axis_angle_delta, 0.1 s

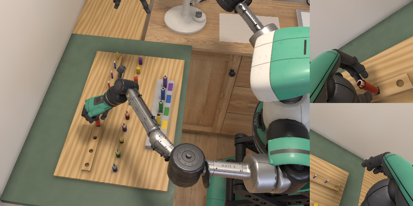R 624 -293 340, 0 1 -100, 99 -13 0, 96, tips 15 -12 123, 21 106 124, 4 106 125, -13 107 122, -28 104 102. L 709 17 78, 9 2 -100, -98 -18 -9, 24, tips 15 -27 125, 24 -66 125, 7 -65 126, -10 -40 66, -21 -39 59. Base. Camera 387 698 1121, 9 -59 -80, -99 -15 0

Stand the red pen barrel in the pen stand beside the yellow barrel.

right position: 0.0 0.0 0.0
left position: 0.0 0.0 -0.1; gripper: 1.5; thumb: 0.0 -0.5 0.0; index: 0.0 0.5 0.0; middle: 0.0 0.6 0.0; ring: 0.0 0.0 -0.1; little: 0.0 0.0 -0.1
base: 0.0 0.0 0.0
